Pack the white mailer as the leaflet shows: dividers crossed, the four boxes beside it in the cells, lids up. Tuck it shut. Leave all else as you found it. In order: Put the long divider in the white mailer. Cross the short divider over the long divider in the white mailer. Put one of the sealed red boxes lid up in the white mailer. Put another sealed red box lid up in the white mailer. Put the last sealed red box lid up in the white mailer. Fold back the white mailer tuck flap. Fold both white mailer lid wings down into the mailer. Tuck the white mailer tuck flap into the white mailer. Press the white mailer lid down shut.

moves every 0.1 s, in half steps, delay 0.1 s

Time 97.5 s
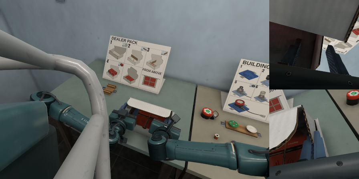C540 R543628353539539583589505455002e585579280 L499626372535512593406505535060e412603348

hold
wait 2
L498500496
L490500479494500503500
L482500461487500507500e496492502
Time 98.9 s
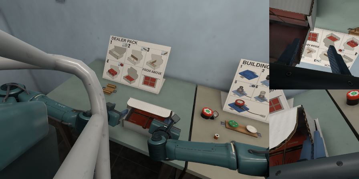C540 R543628353539539583589505455002e585579281 L485622364544550575414499551060e391591344

L476480508478524517500
L485476507481526517500
L494474506483528517500
L502472504486530517500
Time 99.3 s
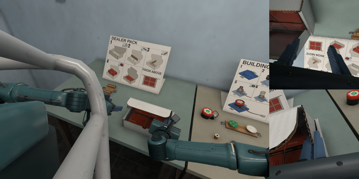C540 R543628353539539583589505455002e585579280 L481616365549566557425498567060e379582339

L506472506489532517500
L510472507489532517500
L513470504490532516500
L514468503490532516500e521472509
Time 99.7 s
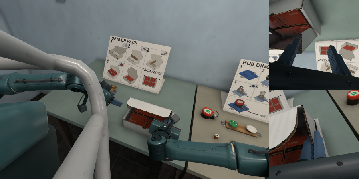C540 R543628353539539583589505455002e585579280 L482610366552577538444496583060e379577338

L514472503490532516500
L516474501490534516500
L520476500493534516500
L524478498496534516500
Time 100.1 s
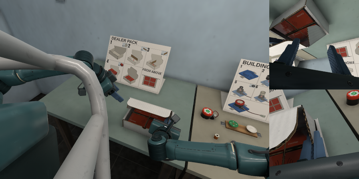C540 R543628353539539583589505455002e585579280 L486603366550584520467497594060e385572341

L530486495499534516500
L535490492502532516500
L545498488503532514500
L552504486507534513500
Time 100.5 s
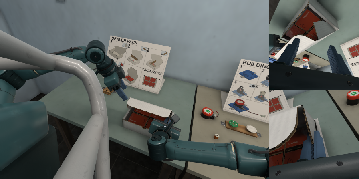C540 R543628353539539583589505455002e585579281 L493600365543590508492495600060e396569345

L555508483510534513500
L556508482510532513500e569484508
L558510483509532511500e571482504
L558510483509534511500e572490503
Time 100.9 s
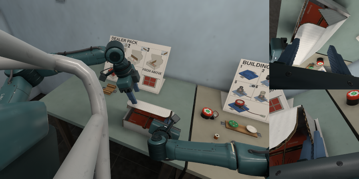C540 R543628353539539583589505455002e585579281 L505602361536593503518489598060e411567348

L551510485509530511500
L542506488507524510500
L523504494504512504500
hold
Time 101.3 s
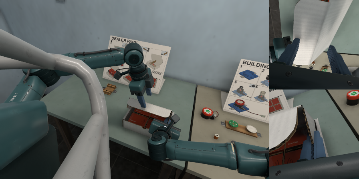C540 R543628353539539583589505456002e585579281 L515603358529596502539487591060e425565348

hold
L499500501500500500500
L500500500
L501502499
L504518496500498500500
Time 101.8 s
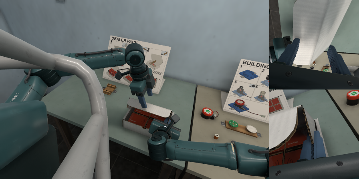C540 R543628353539539583589505455002e585579281 L515603358529596502540486591060e426565348

L507534493500496500500
L508538494
L511534500
L511528505
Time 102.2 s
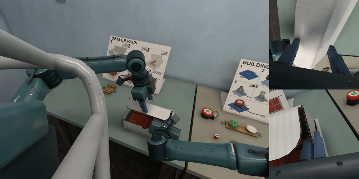C540 R543628353539539583589505455002e585579281 L517610357529596503538486591060e427567348

L511526508
L512522511
L513520512
hold
